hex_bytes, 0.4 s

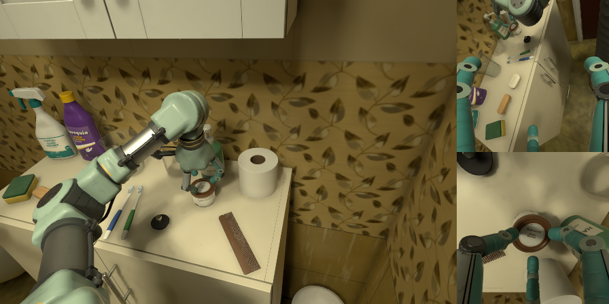R -112 478 525, -3 98 21, 47 -17 87, 47, tips 0 -30 147, 28 16 147, -28 16 147. L -609 309 277, 75 58 32, 33 9 -94, 142, tips 0 82 147, 71 -41 147, -71 -41 147. Camera 1421, -5 60 80, 100 8 0

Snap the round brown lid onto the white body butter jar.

81185880B7218896C3D4A8008527F47B47D37F584B7CE7F5800800800800800800000800800800800800800800800800
